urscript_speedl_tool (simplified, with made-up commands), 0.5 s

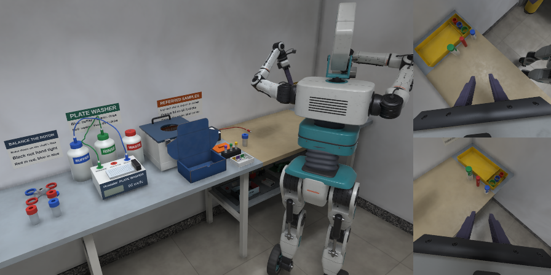R 806 496 1764, 18 87 46, 93 1 -38, 40. L 560 497 1992, 37 93 -3, -7 0 -100, 40. Base. Camera 857, -2 41 91, 100 4 0

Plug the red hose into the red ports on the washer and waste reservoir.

right: speedl(in_tool([0.001, -0.002, 0.000, 0.00, 0.00, 0.00]), a=5)
right: rq_move(175)
left: speedl(in_tool([-0.002, 0.001, 0.000, 0.00, 0.00, 0.00]), a=5)
left: rq_move(175)
set_base([0.091, 0.015, 0.612])
